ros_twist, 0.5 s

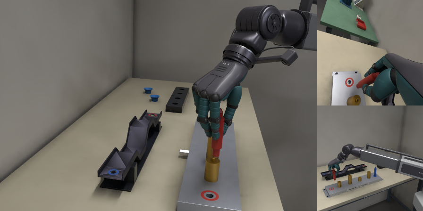R 357 750 975, 0 0 -100, 27 96 0, 12, tips 15 32 122, 24 60 122, 7 57 123, -8 29 64, -17 31 57. Base. Camera 122 1294 1214, 54 -78 -32, -81 -58 4

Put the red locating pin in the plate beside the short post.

twist: {linear: {x: -0.021, y: 0.046, z: -0.110}, angular: {x: 0.00, y: -0.01, z: 0.02}}
gripper: {position: 0.001}
thumb: {thumb_x: 0.000, thumb_y: 0.000, thumb_z: 0.000}
index: {index_x: 0.000, index_y: 0.000, index_z: 0.000}
middle: {middle_x: 0.000, middle_y: 0.000, middle_z: 0.000}
ring: {ring_x: 0.000, ring_y: 0.000, ring_z: 0.000}
little: {little_x: 0.000, little_y: 0.000, little_z: 0.000}
cmd_vel: {linear: {x: 0.000, y: 0.000}, angular: {z: 0.000}}
